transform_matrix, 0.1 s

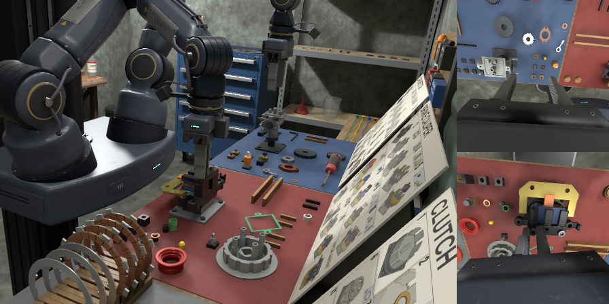R 366 -65 103, 0 0 -100, -17 99 0, 12. L 380 332 224, 0 0 -100, 0 -100 0, 60. Base. Camera 687 -714 411, -36 87 -34, 91 40 8
right matrix: -0.986 -0.169 0.000 0.366 -0.169 0.986 -0.001 -0.065 0.000 -0.001 -1.000 0.103; gripper: 0.012
left matrix: 1.000 0.004 0.002 0.380 0.004 -1.000 -0.003 0.332 0.002 0.003 -1.000 0.224; gripper: 0.060
base: 0.000 0.000 0.000

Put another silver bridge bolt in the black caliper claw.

right matrix: -0.986 -0.169 -0.001 0.366 -0.169 0.986 0.000 -0.065 0.001 0.000 -1.000 0.103; gripper: 0.027
left matrix: 1.000 0.004 0.003 0.380 0.004 -1.000 -0.002 0.332 0.003 0.002 -1.000 0.224
